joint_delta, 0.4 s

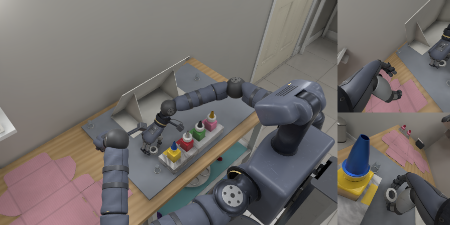R joints 80 6 -95 72 99 -48 -29, 526 137 895, 0 0 -100, 4 100 0, 44, tips 15 18 124, 23 78 125, 6 77 125, -10 40 66, -22 39 59. L joints 103 80 -83 117 81 -74 33, 494 349 1113, 1 0 -100, -100 10 -1, 48, tips 15 -15 125, 24 -78 126, 6 -78 125, -10 -41 66, -21 -39 59. Torso joints 698. Base. Camera -85 600 1985, 50 -45 -74, -67 -74 1

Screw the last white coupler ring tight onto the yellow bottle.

R492498499495496505496498t500502500i500497500m500498500r500500501l501500500 L500500500500500500500499t500500500i500500500m500499500r500500500l500500500
